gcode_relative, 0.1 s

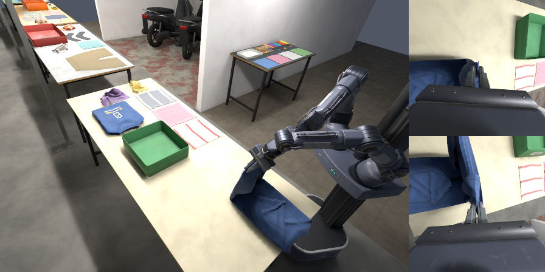R 539 9 286, 43 -15 -89, 38 -86 33, 4. L 741 125 287, 43 -16 -89, 37 -87 33, 7. Base. Camera 1105 760 1045, -17 -75 -64, -98 16 8

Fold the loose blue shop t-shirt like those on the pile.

T1 G91 G1 X-3.7 Y7.1 Z-7.3 A-0.6 B-0.4 C-0.1 S0.0
T2 G91 G1 X-3.8 Y7.0 Z-7.4 A-0.6 B-0.5 C-0.1 S6.3
